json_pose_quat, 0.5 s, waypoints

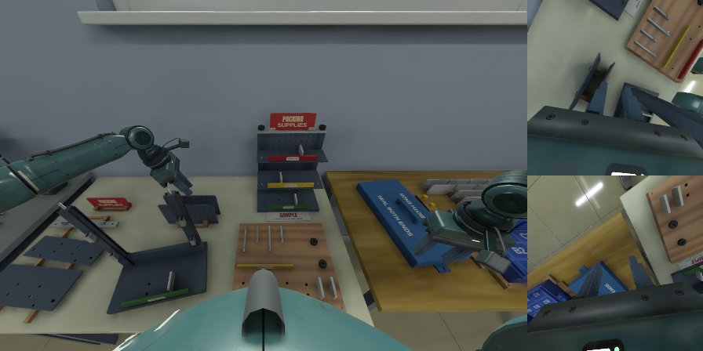R 299 -399 226, 0 -1 -100, 30 95 -1, 48. L 526 253 213, 4 -35 -94, -95 -31 7, 28. Base. Head 0 42. Camera 113 0 642, 74 0 -67, 0 -100 0
{"right": {"position": [0.299, -0.399, 0.226], "rotation": [0.001, -0.153, -0.988, 0.005], "gripper": 0.048}, "left": {"position": [0.526, 0.253, 0.213], "rotation": [0.132, 0.799, -0.574, 0.121], "gripper": 0.028}, "base": [0.000, 0.000, 0.000], "head": [-0.001, 0.733]}

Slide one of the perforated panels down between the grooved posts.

{"left": {"position": [0.542, 0.229, 0.128], "rotation": [0.126, 0.699, -0.693, 0.123]}}
